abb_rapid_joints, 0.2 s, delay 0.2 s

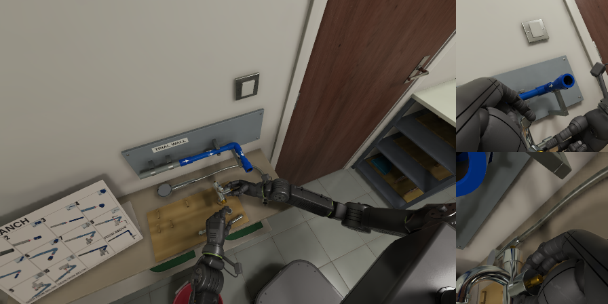R joints 20 10 -35 94 31 -32 103, 564 70 74, 24 97 0, 84 -21 -50, 20, tips 12 23 104, 20 56 105, 5 56 105, -8 34 52, -17 33 47. L joints 17 66 -42 122 17 2 63, 470 137 133, 35 -70 -62, -66 29 -70, 26, tips 13 -13 104, 13 -65 105, 5 -36 62, -8 -34 55, -18 -33 50. Torso joints 687. Base. Camera 271 270 826, 48 -34 -81, -60 -80 -2
T_ROB_R: MoveAbsJ [19.8,9.8,-35.4,93.8,31.0,-32.3,103.2], vmax, fine, tool0;
T_ROB_R: g_MoveTo 20.0;
T_ROB_R: Set_thumb [12.2,23.4,104.2];
T_ROB_R: Set_index [20.4,56.2,105.0];
T_ROB_R: Set_middle [5.1,55.9,105.0];
T_ROB_R: Set_ring [-8.4,33.8,51.6];
T_ROB_R: Set_little [-17.2,32.9,46.8];
T_ROB_L: MoveAbsJ [16.8,66.2,-41.6,121.8,16.7,2.3,62.7], vmax, fine, tool0;
T_ROB_L: g_MoveTo 25.6;
T_ROB_L: Set_thumb [12.9,-12.7,104.4];
T_ROB_L: Set_index [13.1,-65.4,105.1];
T_ROB_L: Set_middle [5.1,-36.3,61.9];
T_ROB_L: Set_ring [-8.2,-34.0,55.1];
T_ROB_L: Set_little [-18.1,-33.2,50.2];
Set_torso [687.5];
Set_base [0.0,0.0,0.0];

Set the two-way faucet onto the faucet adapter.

T_ROB_R: MoveAbsJ [19.8,9.7,-34.7,96.2,30.0,-34.4,103.8], vmax, fine, tool0;
T_ROB_R: g_MoveTo 5.1;
T_ROB_R: Set_thumb [14.3,41.9,98.2];
T_ROB_R: Set_index [18.9,46.4,102.2];
T_ROB_R: Set_middle [4.8,47.1,102.0];
T_ROB_R: Set_ring [-8.4,33.7,49.2];
T_ROB_R: Set_little [-17.3,33.0,44.3];
T_ROB_L: MoveAbsJ [16.5,66.2,-41.4,122.0,16.7,2.3,62.6], vmax, fine, tool0;
T_ROB_L: Set_thumb [13.2,-12.1,104.4];
T_ROB_L: Set_index [13.7,-65.7,105.0];
T_ROB_L: Set_middle [5.1,-36.4,61.5];
T_ROB_L: Set_ring [-8.2,-33.9,54.7];
T_ROB_L: Set_little [-17.6,-33.0,49.9];
